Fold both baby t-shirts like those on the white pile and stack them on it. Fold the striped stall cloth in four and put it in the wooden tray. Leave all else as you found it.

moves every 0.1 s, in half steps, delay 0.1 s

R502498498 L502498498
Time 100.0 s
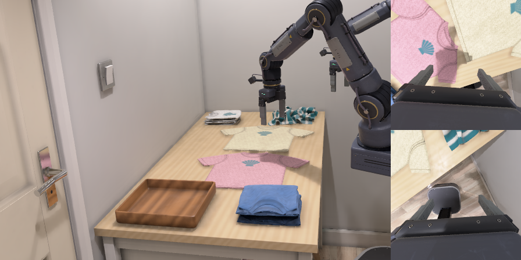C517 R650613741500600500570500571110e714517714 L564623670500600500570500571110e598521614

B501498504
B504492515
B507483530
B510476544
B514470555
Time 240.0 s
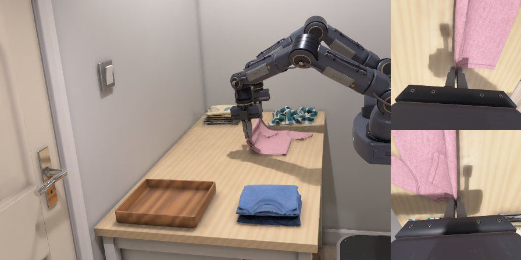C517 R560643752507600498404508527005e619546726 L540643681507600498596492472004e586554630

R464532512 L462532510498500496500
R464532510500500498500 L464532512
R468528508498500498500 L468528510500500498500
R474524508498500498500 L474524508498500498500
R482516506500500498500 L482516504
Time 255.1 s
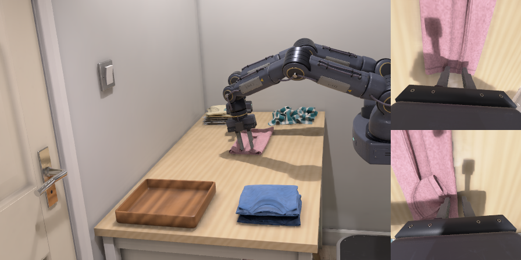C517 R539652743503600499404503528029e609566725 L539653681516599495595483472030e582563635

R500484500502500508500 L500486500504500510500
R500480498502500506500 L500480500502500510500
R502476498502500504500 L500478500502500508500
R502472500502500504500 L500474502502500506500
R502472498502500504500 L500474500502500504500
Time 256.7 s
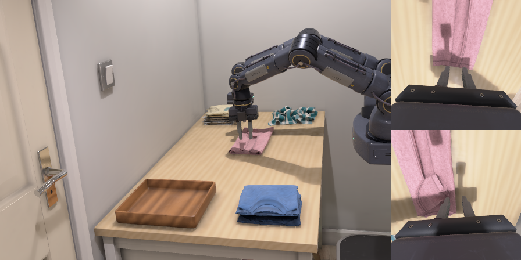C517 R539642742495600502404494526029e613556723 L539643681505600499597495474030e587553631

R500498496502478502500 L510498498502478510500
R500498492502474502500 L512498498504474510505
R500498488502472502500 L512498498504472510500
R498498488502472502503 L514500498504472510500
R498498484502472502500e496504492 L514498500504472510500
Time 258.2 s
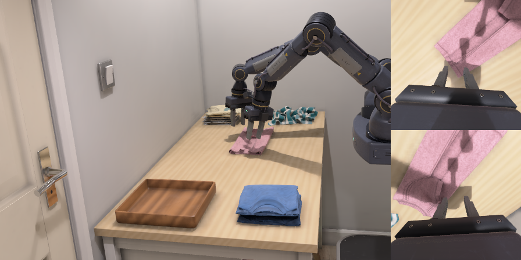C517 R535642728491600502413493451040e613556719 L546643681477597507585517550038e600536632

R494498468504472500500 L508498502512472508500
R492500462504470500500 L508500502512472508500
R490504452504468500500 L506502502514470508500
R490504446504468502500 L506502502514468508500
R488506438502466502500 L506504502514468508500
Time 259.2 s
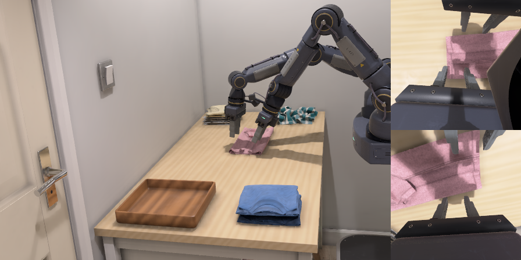C517 R528645700489599503456498410040e610566708 L548646682457589513542507591041e611529648

R496524464502486500500 L502520502508488504500
R498528476502492502500 L502524502506492504500
R502532482500494502500 L500526502
R504528488 L500522502500498502500
R502518496 L500514500
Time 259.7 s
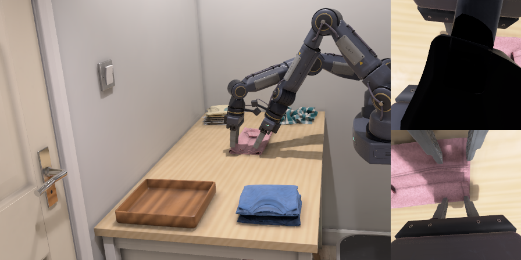C517 R527652691489599503468499405040e608575704 L548652682453587514531502595041e614533661

R502508500500500500500 L502506500
L502502500502500500497
L502500500500500500509
hold
hold
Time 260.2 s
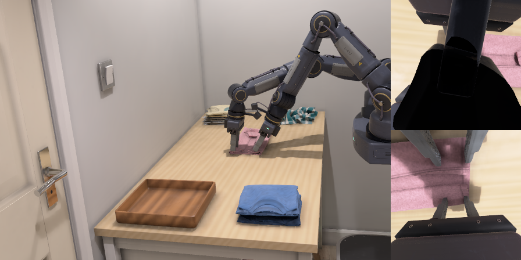C517 R527655690489599503469499405040e608576703 L548654682453587514531502595041e614535663

hold
hold
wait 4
R504498500
hold
hold
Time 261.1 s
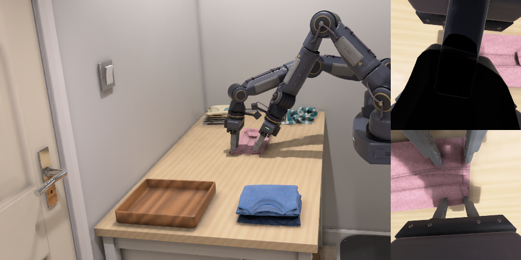C517 R527655690489599503468499405040e608576703 L548654682453587514531502595040e614535664

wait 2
R502502502 L502502500
R502506502 L502504500
R504506500 L502506500
R504506500 L502504500
R502506500 L502504500
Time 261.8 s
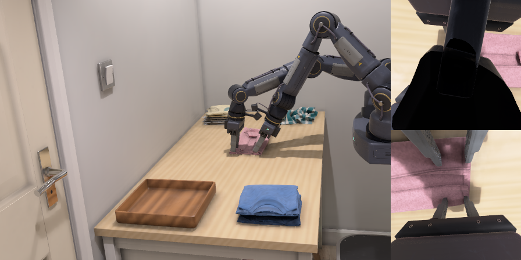C517 R527656690489599503468499405040e608577703 L548655682453587514531502595040e614536665

L502506500
R504506502
L502504500
R504506500
L502506500
hold
R504508502500500498494 L502504500500500500494
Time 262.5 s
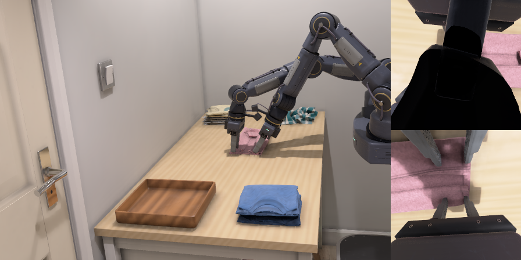C517 R527656690488599503469499405040e608577703 L548656682452587514531502595039e614536665

R504508504 L504504502
R506506506500500500490 L504504504500498500490
L504504506500498498490
R506508506500500500494 L504506506500500498490
R506508506 L504504502500500500495
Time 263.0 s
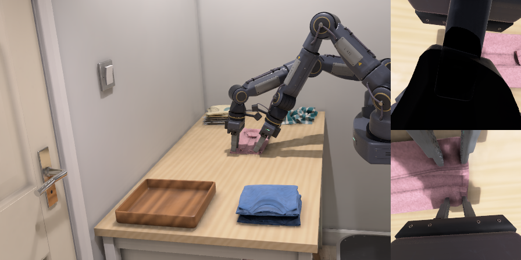C517 R527656691488599503469499405026e608576704 L548656683452587514530501595028e614537666

R506506506502500498496 L504504504500500500491
R506508508 L504506504498500500495
R504508506500500498494 L504504504498500500497
R506508508
R506508508500500500495 L504504504500500498490
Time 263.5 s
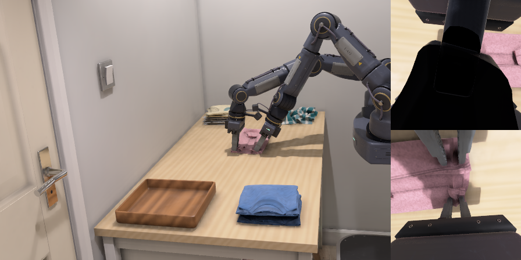C517 R527656692489599502469499405016e608576704 L549656684452587513530502595020e615537667

L504504506500500498490
R504506508502500500495 L504504506
R506506508 L504504504500502500497
R506508508500500498497 L504504506500502500495
hold
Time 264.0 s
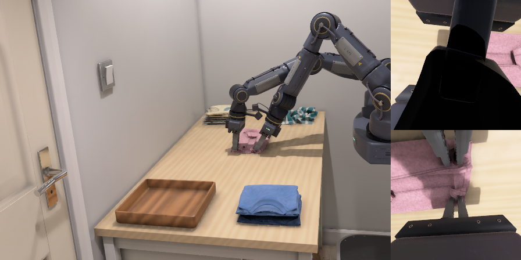C517 R528656693488599503469499405007e608574705 L549656685452587514531502595011e615537667

R504508508 L504506506
R506508508 L504504506
R506508508
hold
L504506502500500500490
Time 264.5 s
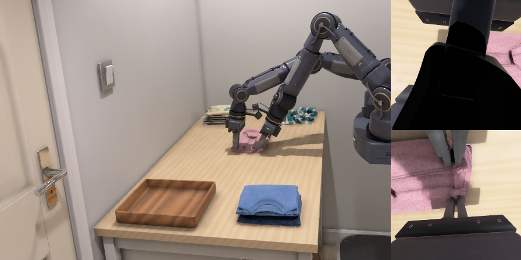C517 R528656694488599502469498405007e608573706 L549656686452587514531502595006e615537668

hold
L504504502
L502504502500500498500
hold
hold
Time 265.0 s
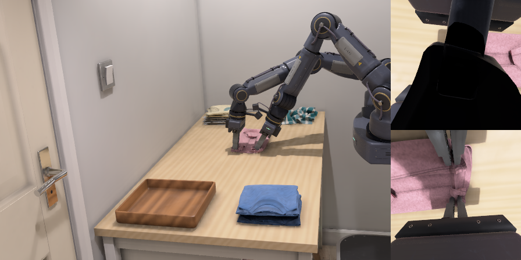C517 R528656694488599502469498405007e608573706 L549656686452587514530502595004e615537668

R504498504 L504496500
R504490506502502500500 L504486502
R504478506504502500500 L504476504
R504464506 L504466506
R504456510 L506458510
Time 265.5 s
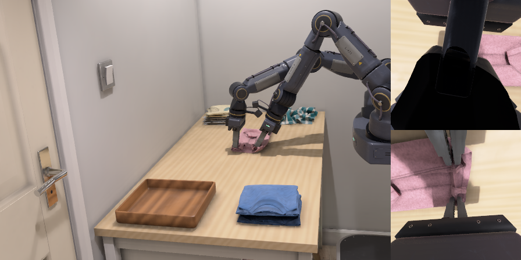C517 R528653695489599504468500405006e609572706 L550652687452587514531501595004e616535665

R506456514 L506456514
R508456518 L506456518
R510458522 L508456522498500500500
R512460528498500502500 L512460528
R512462534496500502500 L514462532496498502500
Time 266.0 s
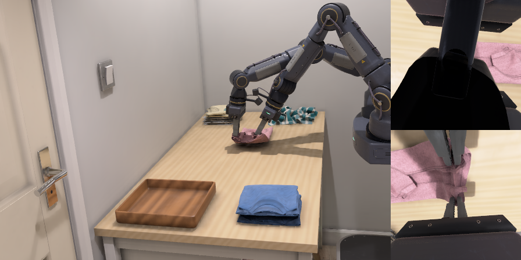C517 R530642700489599504468500405006e611563708 L551641692452587513531502595004e619528658

R512466536496500502500 L514468536496498502500
R512472538496500502500 L512474538496498502500
R514478540494502500500 L514480538496498502500
R514482542494502500500 L516480542494498502500
R514482542494500502500 L516482544494496502500
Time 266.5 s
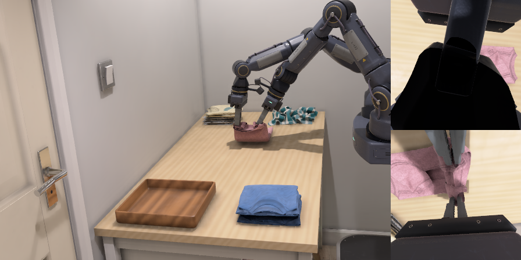C517 R533634710487599499468495406006e615553716 L554633702451587509529506596004e625526660

R516486544494500502500 L514486542494496502500
R516490544492500502500 L514490542492498502500
R514494544492500502500e512486534 L516494544492498502500
R516498542492500502500e510488532 L516500544494498502500
R516504544492500504500 L516504544492498502500
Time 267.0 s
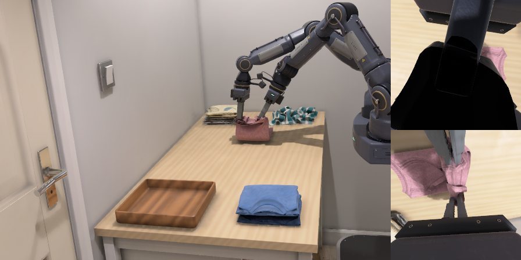C517 R537632722486599492468488406006e619547726 L558631714449586502526513596004e629529669

R514510544490502504500 L516510542492496504500
R514512542490500502500e508504556 L516514542492496504500
R514514540490500502500e508508564 L514514540492496502500
R514516538490500504500e508510562 L514516538492498502500
R512518536490500504500e508512558 L512520536492498504500
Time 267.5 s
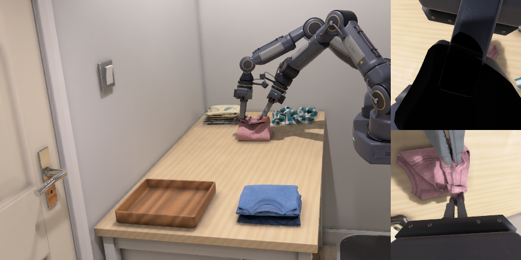C517 R540636734483597483468478408006e622546739 L562634726447585494522521595004e632536680

R512522534490500502500e508518558 L512522534492496504500
R512528534490502502500e506524558 L512526532492496504500
R512532532490502504500e506528554 L512532530492498502500
R510532526492500504500e504530548 L510534526492498502500
R508532522494500502500e504532546 L508534522492498502500
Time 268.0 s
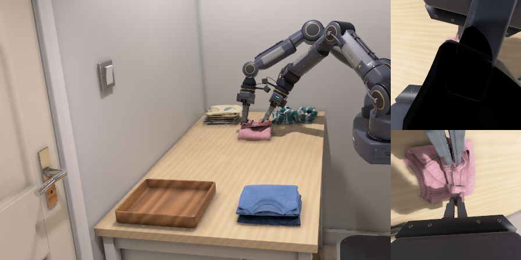C517 R543643744480594474468469411006e624550755 L565642736445582485519529594004e634547690

R508532518494500502500e502534542 L508532518494498502500
R506530514e502532536 L506530514496498502500
R504522506498500502500 L504520508
R502512502 L502512502
R502506500498500500500 L502506500500500500500
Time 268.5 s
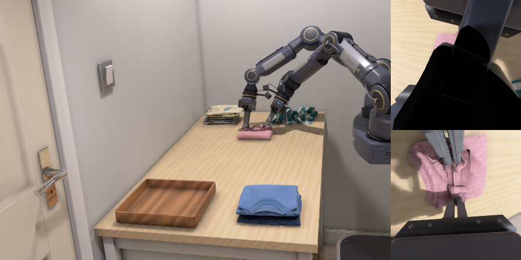C517 R545651748479593470469465412006e626557765 L566650740444581481517534593004e635557697

hold
hold
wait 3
R500498496 L502498496
hold
R500498496
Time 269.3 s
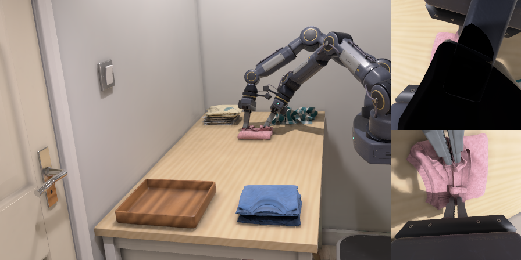C517 R544651748479593470469464412006e626558765 L566650740444581481517534592004e635558697

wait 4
R500498500502500500505 L500498498500500500510
R502498502502500500517e500508508 L502498500502500500520
R504498504502502498500e502510512 L504498504
R504498510504504498524e502506508 L506496510504502498526
R504498516506504498500e502502504 L506496514508502498500
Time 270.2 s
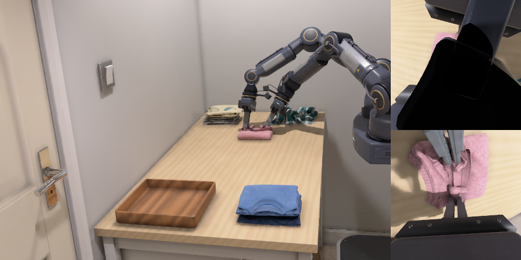C517 R545651748480593471468465412010e626559766 L566650741444581482517533593004e635558697

R508496520508504496500e502500504 L506496518510502498500
R510496526512506496500e504498504 L510496526512504496500
R510494528514506496500 L510496528514504496500
R508494520514504496500 L508494522514504496500
R504490510512502496500 L504492510512504496500
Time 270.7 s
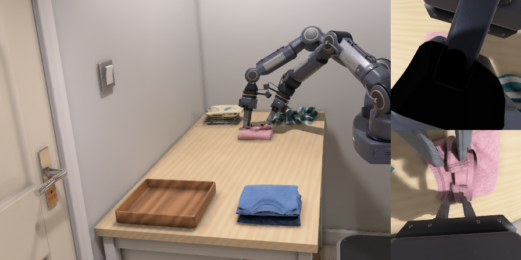C517 R546651755481596480463474411030e627558767 L568650747446584491521523595030e634557696

R502486502512502496500 L502488502512504496500
R500482498512500496503 L502482498512502498503
R502476494512500496500 L502476494510502498500
R500472494512500498500 L502472492510502496504
R500472492510500498500 L500472492508502496500
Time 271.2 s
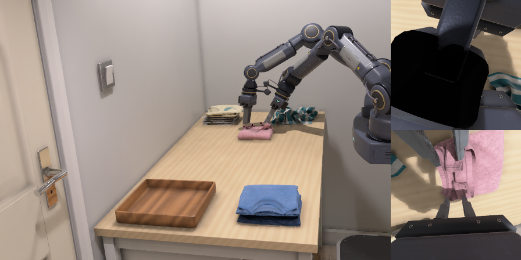C517 R547647756485598491461486409030e626554762 L569646748448586501524513596030e633551693

R500476490506498498500 L500476492506502498500
R500480494504498498500 L502482492504502500500
R500486494 L502486494504502500500
R500494496502500500500
L500496498
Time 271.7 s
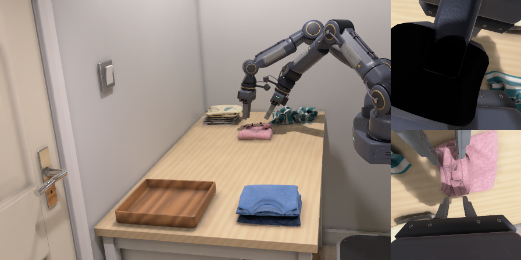C517 R546642755486599496462491408033e626551758 L569641747450586507526507596034e633545688

hold
hold
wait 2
R500498492 L500498492
R498496484502498500504 L498498486502500500503
R496496472504496498500 L496496476
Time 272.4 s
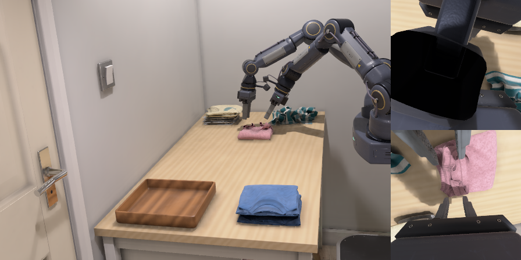C517 R546642754486599497462492408033e626551758 L568640746450586508526506596034e633544688

R494496462506496498507 L494496466504500498506
R490496454506496498500 L490496456506500498500
R488496448506494498508 L490496452506502498500
R488498450506494498500 L490498452
R490498454506496496500 L492498454504500500500
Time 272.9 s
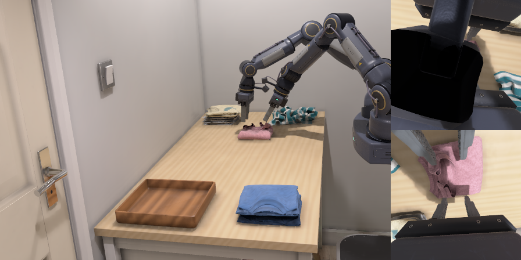C517 R543641743488599501466497406042e622551751 L566640736452587512527502596040e631539682

R492500456504496496500 L492500458
R492502458502494498500 L492502458502500500503e484488476
R492512460500494500500 L492514460e482496484
R492524464500496500500 L492526464e488504498
R494532470500496498500 L494532470e490512508
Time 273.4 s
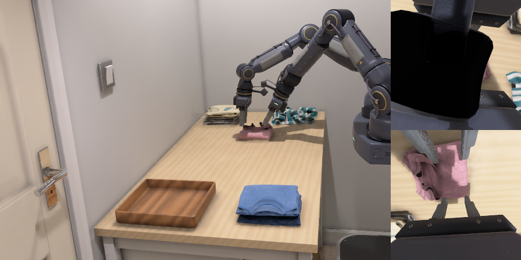C517 R540643732491600503470500404042e618554744 L563642725452587514527500596043e629535676

R496532476 L496532476e492514510
R498524484 L498524482e494512510
R500514490 L498514488e496510508
R500504496500500500500 L500506494e496506504
L502502498e496504502
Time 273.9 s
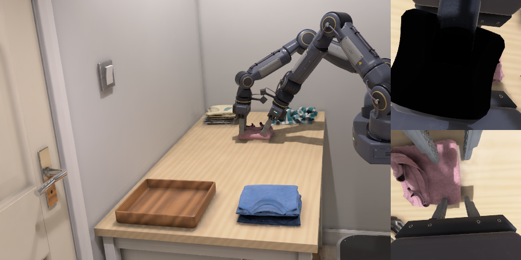C517 R539650727491600503472501404042e614558740 L562649720452587514527500596043e628537678

Le496502500
hold
hold
hold
hold
R502498500
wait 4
R502504498 L502504498
R504508498498498500497 L502508498500500500497
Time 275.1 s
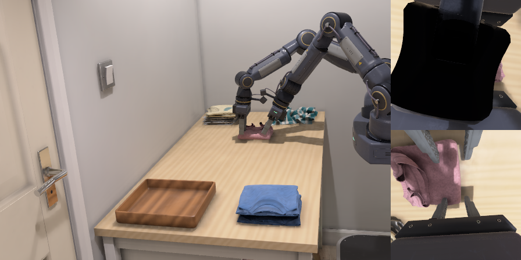C517 R539650727492600503472500404042e614559740 L562649720452587513527500596043e627538679

R504516498 L502514498
R502518496 L500516498500502500500
R502516496 L500514498
R502510496 L502512496
R502506498
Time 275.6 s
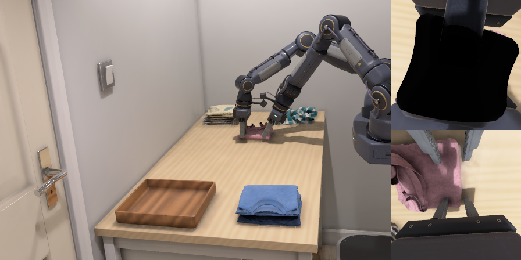C517 R539654727492600502473500404039e613561741 L562653720452587514528500596040e627540681

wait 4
R502500498 L500500498
R502502498 L500502498
L502504500
R502504498
L502502498
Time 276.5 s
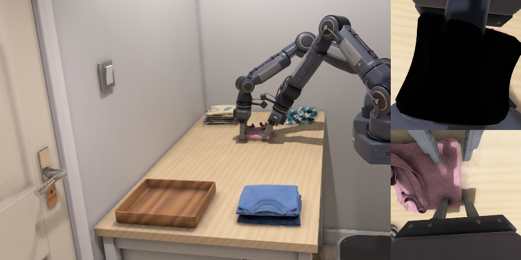C517 R539655727492600502473500404039e613561741 L562654720452587514528500596040e627541682

hold
R502504498 L502504498
hold
hold
R502504498
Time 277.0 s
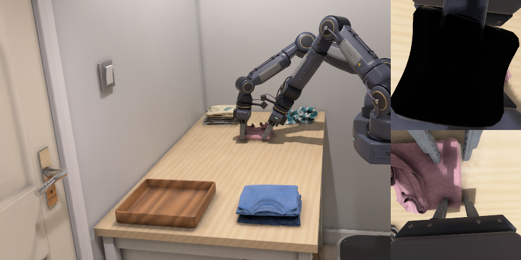C517 R539655727492600502473500404039e613562741 L562655720452587514528500596040e627541682

R502504498500500500496 L502504498500500498495
R502504500 L502504500
R504504502498500500491 L502504502500500500491
R504504504 L502504504
R502504502498500500493 L502502502498500500493
R502504502500500500500 L502504500
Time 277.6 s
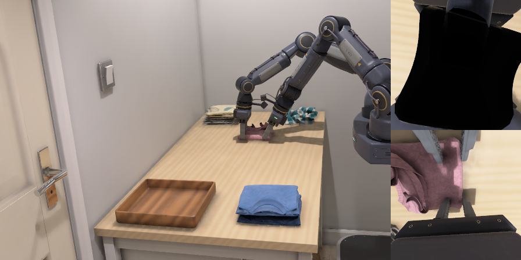C517 R540655728492600502473500404030e613561741 L562655721452587515528499596031e627541682

R504504502500500500493 L502504500498500500492
R504504502 L502504502
R504506504500500500495 L502504500500500500497
L502504500
R502504504500500500494 L502504502498500500492
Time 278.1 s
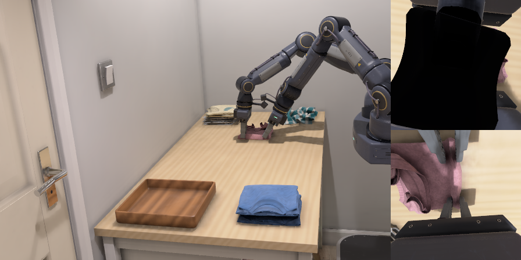C517 R540655728492600502473500404017e613561742 L562655722452587515528499596018e627542682

R502504506
R502504506500500500496 L504504502500500500497
L504504504
R504504504500500500497 L502504504500500498496
R504504506 L504504504
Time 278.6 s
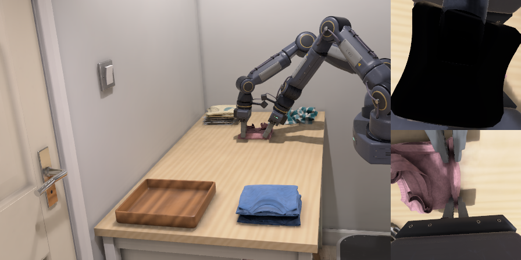C517 R540655729492600502473500404009e613561742 L563655723452586514528500596010e628542683

R504504508 L504504504
L504504504
R502504506 L504504504
hold
hold
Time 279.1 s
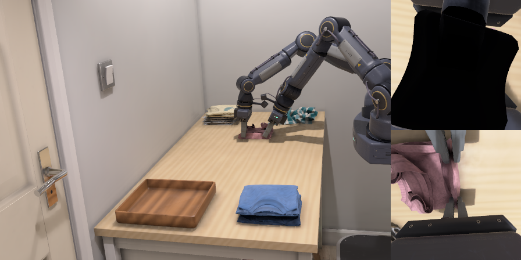C517 R540655730492600502473500404008e614561743 L563655724452587514528500596007e627542683

hold
L502504500
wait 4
R502496504 L504496502
R504488508 L504486504
R504474510 L504474508500500500500
R504460512 L504462512
R506450514 L506452516
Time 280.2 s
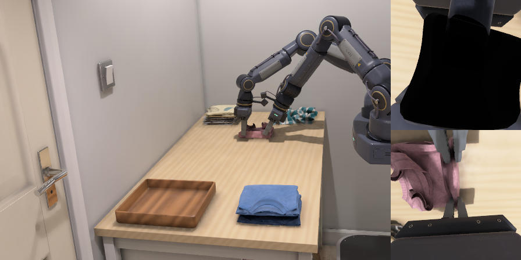C517 R541653732492600502473500404008e615559744 L563652725452587514528500596007e628541682

R506446516 L506448516
R506444518 L508446516
R506444518 L506446516
R506442518500502500500 L506442518
R506438520 L508440518500502500500
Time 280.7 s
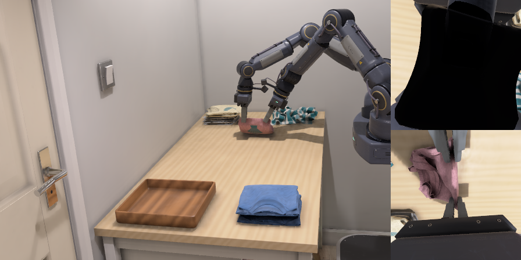C517 R542639736492600502473500404008e620552746 L565639729452587514528500596007e629534676

R508438522500504500500 L508438518500504500500
R508438522 L508438520500504500500
R506438522500506500500 L508438518500506500500
R506442520500506500500 L508444516500506500500
R506448516500506500500 L506448512500506500500
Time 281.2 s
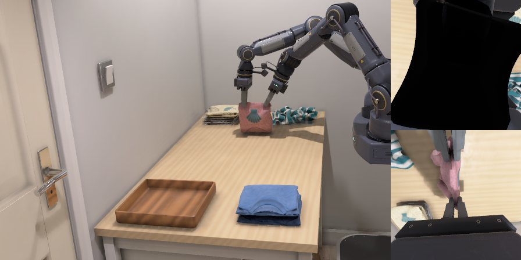C517 R544622743492600502469499405008e625546749 L566622735453587516532500595007e630529670

R506454514500506500500 L506454510500506500500
R506462512500508500500 L502462502500508500500
R504468510500510502500 L500468498500510500500
R502472508498514502500 L498472494498514502500
R502474506496518502500 L498474492496518504500
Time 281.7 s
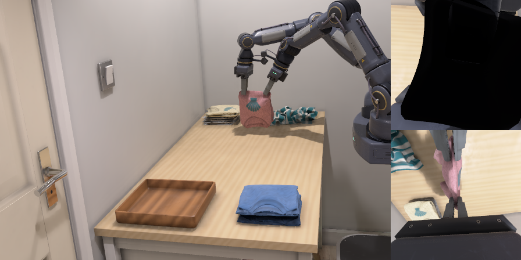C517 R545611747491600502462499407008e628542749 L567610737454587519538500592007e630526665

R502476508494522504500 L494476490494520504500
R504478508494524506500 L492478488494524504500
R504480508492528506500 L490480486492528504500
R502480506492528506500 L490480484492528506500
R502482504492530506500 L486482484492528508500
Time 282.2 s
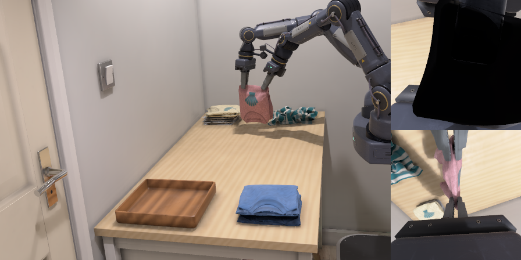C517 R545604749488599498444492418007e631540751 L565604735455586524557507582007e627524658

R502482504492532508500 L486482484492530508500
R502484504492530508500 L486484484492532506500
R500484502492528508500 L484486484492530508500
R500488500494526506500 L486488488492526508500
R500488500496526506500 L486488490494526508500
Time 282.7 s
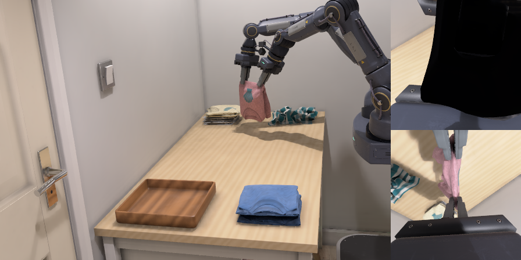C517 R545600751480598495424482437007e635536752 L560600731457585529576517563007e623523650

R498490500496524508500 L484488490494526508500
R496490500496524508500 L484490490494524510500
R496488502498522510500 L482492492496522510500
R496490500498522512500 L480492492496522512500
R492492502498522514500 L478490494496522514500
